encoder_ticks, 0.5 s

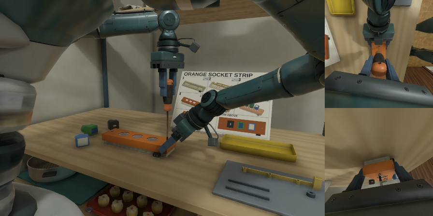R joints 56 48 -88 92 101 -35 -52, 460 -111 31, 14 66 -73, -98 21 1, 78. L joints 83 -6 -83 67 81 -94 137, 461 -106 207, 0 -1 -100, -90 43 0, 33. Torso joints 452. Base. Camera -140 -244 281, 95 24 -20, 25 -97 1
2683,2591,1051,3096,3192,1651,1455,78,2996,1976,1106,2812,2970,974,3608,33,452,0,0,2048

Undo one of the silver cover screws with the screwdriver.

2684,2592,1051,3098,3192,1650,1456,68,3021,1974,1092,2807,3001,976,3352,0,451,0,0,2048
